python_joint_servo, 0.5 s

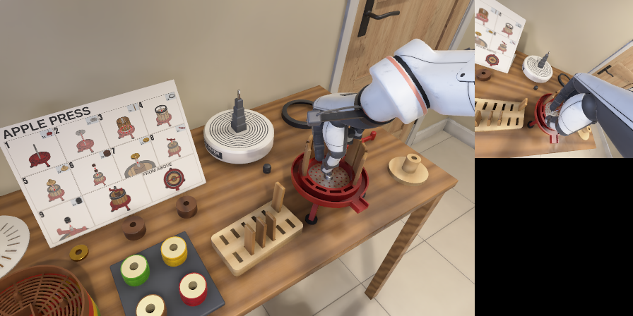R joints -16 -7 125 -30 33 24, 557 121 237, 0 0 -100, 100 -1 0, 4, tips 21 48 176, 22 85 178, 8 62 106, -14 57 94, -31 55 84. Torso joints 488. Base. Camera 95 372 711, 72 -11 -69, -15 -99 0
arm.servo_j([-0.272, -0.124, 2.177, -0.519, 0.570, 0.415])
arm.gripper.move(0.004)
arm.move_thumb(0.021, 0.048, 0.176)
arm.move_index(0.022, 0.085, 0.178)
arm.move_middle(0.008, 0.062, 0.106)
arm.move_ring(-0.014, 0.057, 0.094)
arm.move_little(-0.031, 0.055, 0.084)
torso.move(0.488)
base.move(0.000, 0.000, 0.000)

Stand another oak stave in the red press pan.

arm.servo_j([-0.590, -0.016, 2.112, -1.033, 0.979, 1.238])
arm.gripper.move(0.005)
arm.move_little(-0.030, 0.055, 0.084)
